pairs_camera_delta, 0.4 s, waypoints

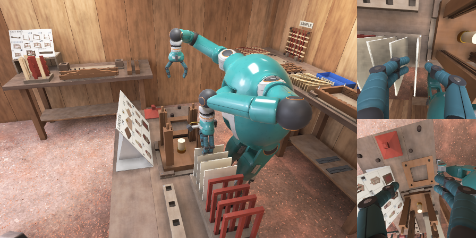R -12 -268 1327, 1 85 52, 100 -3 4, 73, tips 0 -46 146, 12 45 146, -12 45 146. L 114 122 933, 1 85 53, -21 -52 83, 32, tips 0 26 145, 12 -22 146, -12 -24 146. Base. Camera 766, -1 -85 -53

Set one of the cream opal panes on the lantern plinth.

R: position x=+0 y=+0 z=+0 rotation rx=+0.0 ry=+0.5 rz=+0.4 grip=+1 thumb thumb_x=+0 thumb_y=+0 thumb_z=-1 index index_x=+0 index_y=+0 index_z=+0 middle middle_x=+0 middle_y=+0 middle_z=+0 | L: position x=-1 y=+0 z=-1 rotation rx=+0.2 ry=-0.3 rz=-0.7 grip=-11 thumb thumb_x=+0 thumb_y=-5 thumb_z=+0 index index_x=+0 index_y=+8 index_z=+0 middle middle_x=+0 middle_y=+6 middle_z=+0 | base forward=+0 left=+0 turn_left=+0.0
